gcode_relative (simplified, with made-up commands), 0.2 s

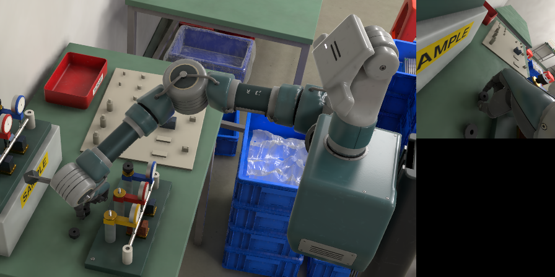R 589 -27 20, 1 0 -100, 11 -99 0, 12, tips 15 28 124, 16 64 125, 6 45 63, -10 43 56, -22 42 51. Base. Camera 115 884 1183, 16 -73 -67, -95 -29 10

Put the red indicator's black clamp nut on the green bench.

G91 G1 X0.0 Y0.0 Z0.0 A0.0 B0.0 C0.0 S13.5
M100 (thumb) -0.5 -5.4 0.7
M100 (index) -0.5 5.0 0.8
